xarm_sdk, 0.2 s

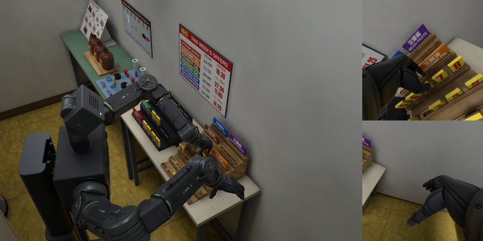R 528 -227 406, 0 0 -100, 100 0 0, 81, tips 13 -10 103, 18 89 104, 3 90 105, -11 90 102, -24 88 86. L 567 171 175, -1 0 -100, -94 -35 1, 11, tips 12 -22 105, 13 -55 105, 6 -37 63, -8 -34 55, -18 -33 49. Base. Camera 251 -849 1344, 14 73 -67, 98 -19 0
right.set_servo_cartesian([528.1, -227.2, 405.5, -180.0, 0.0, 90.0])
right.set_gripper_position(850)
right.move_thumb(12.5, -10.3, 103.3)
right.move_index(17.7, 89.0, 104.3)
right.move_middle(3.3, 89.6, 105.3)
right.move_ring(-10.5, 89.9, 102.2)
right.move_little(-23.7, 87.8, 85.8)
left.set_servo_cartesian([567.1, 171.0, 175.2, 179.6, 0.4, -69.7])
left.set_gripper_position(116)
left.move_thumb(12.5, -22.4, 104.8)
left.move_index(12.8, -55.3, 105.0)
left.move_middle(5.6, -36.7, 62.7)
left.move_ring(-8.0, -33.8, 55.4)
left.move_little(-18.3, -33.1, 49.5)
base.move(0.0, 0.0, 0.0)

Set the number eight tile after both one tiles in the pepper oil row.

right.set_servo_cartesian([528.0, -227.2, 405.5, -179.9, -0.1, 90.0])
left.set_servo_cartesian([593.5, 115.2, 173.7, 180.0, 0.1, -69.8])
left.set_gripper_position(119)
left.move_thumb(12.6, -22.2, 104.8)
left.move_index(12.7, -55.5, 105.0)
left.move_ring(-8.0, -33.8, 55.5)
left.move_little(-18.2, -33.1, 49.6)
base.move(-0.1, 0.1, 0.0)
